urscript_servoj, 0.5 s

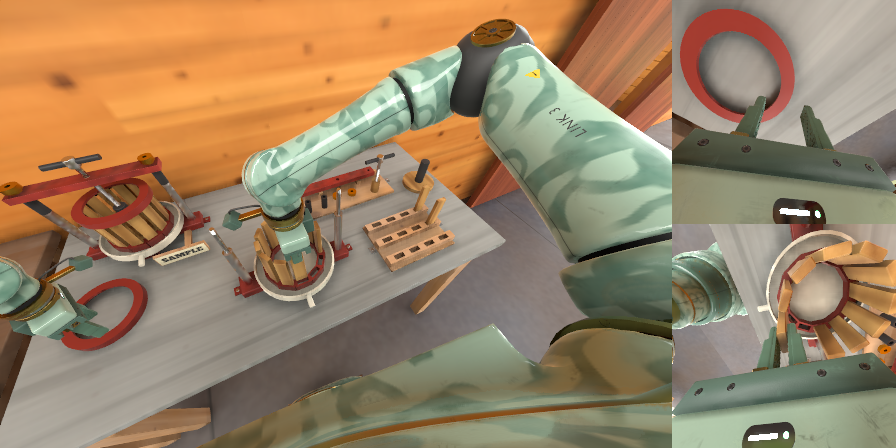R joints 108 13 -114 106 119 -79 16, 395 -22 973, 0 0 -100, 100 9 0, 11. L joints 71 69 -88 92 103 -82 -7, 436 441 862, -1 1 -100, -81 -58 0, 50. Torso joints 358. Base. Camera 131 -24 1389, 59 -20 -78, -32 -95 0
servoj([1.8917, 0.2310, -1.9902, 1.8556, 2.0747, -1.3743, 0.2792]) # right
rq_move(229) # right
servoj([1.2367, 1.2067, -1.5417, 1.5999, 1.8017, -1.4289, -0.1165]) # left
rq_move(139) # left
set_torso([0.358])
set_base([0.000, 0.000, 0.0000])

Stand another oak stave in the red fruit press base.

servoj([1.8546, 0.2285, -2.0069, 1.8465, 2.0279, -1.3546, 0.2790]) # right
rq_move(254) # right
set_base([0.000, 0.000, -0.0001])
